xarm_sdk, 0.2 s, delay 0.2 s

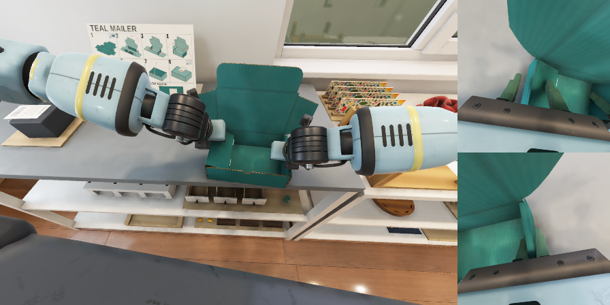R 556 -117 21, 53 1 -85, 1 -100 0, 9. L 548 112 79, 55 -9 -83, 3 -99 12, 50. Base. Head 9 52. Camera 205 11 454, 61 9 -78, 15 -99 0
right.set_servo_cartesian([555.6, -116.7, 21.1, 179.9, -31.8, 0.9])
right.set_gripper_position(71)
left.set_servo_cartesian([547.6, 111.8, 78.7, 171.5, -33.0, 6.4])
left.set_gripper_position(389)
base.move(0.0, 0.0, 0.0)
head.move(8.7, 51.6)

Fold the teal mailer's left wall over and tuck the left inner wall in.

right.set_servo_cartesian([556.3, -116.4, 20.9, 179.5, -32.9, 1.6])
right.set_gripper_position(58)
left.set_servo_cartesian([547.4, 104.9, 38.8, 179.4, -33.1, 1.8])
left.set_gripper_position(244)
